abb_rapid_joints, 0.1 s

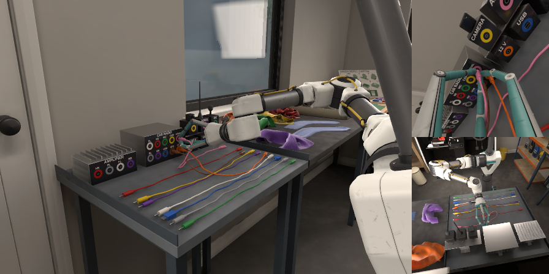R joints 140 52 -112 116 -149 57 87, 831 -183 68, 95 5 -30, -30 -1 -95, 4, tips 0 -17 197, 3 2 199, -4 3 199. Torso joints 101. Base. Camera 88 522 357, 64 -72 -26, -75 -66 0
MoveAbsJ [140.1,51.7,-112.4,116.0,-148.5,56.8,87.1], vmax, fine, tool0;
g_MoveTo 4.4;
Set_thumb [0.0,-16.6,197.1];
Set_index [3.2,2.3,198.8];
Set_middle [-4.5,2.9,198.5];
Set_torso [100.8];
Set_base [0.0,0.0,0.0];

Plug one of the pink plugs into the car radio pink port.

MoveAbsJ [139.5,50.9,-112.3,113.9,-148.3,55.6,86.5], vmax, fine, tool0;
g_MoveTo 25.3;
Set_thumb [0.0,2.7,190.6];
Set_index [-24.2,-13.9,183.4];
Set_middle [22.3,-13.0,184.0];
Set_base [0.1,-0.1,0.0];
